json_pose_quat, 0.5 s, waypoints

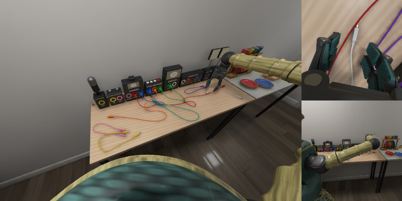R 834 -447 893, -13 13 -98, 70 71 0, 56. Base. Head 5 46. Camera 131 5 1415, 70 6 -72, 8 -100 0
{"arm": {"position": [0.834, -0.447, 0.893], "rotation": [0.084, -0.377, -0.922, -0.034], "gripper": 0.056}, "base": [0.000, 0.000, 0.000], "head": [0.079, 0.798]}

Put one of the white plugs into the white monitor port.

{"arm": {"position": [0.834, -0.444, 0.887], "rotation": [0.085, -0.355, -0.930, -0.033], "gripper": 0.014}, "base": [0.000, 0.000, 0.001]}
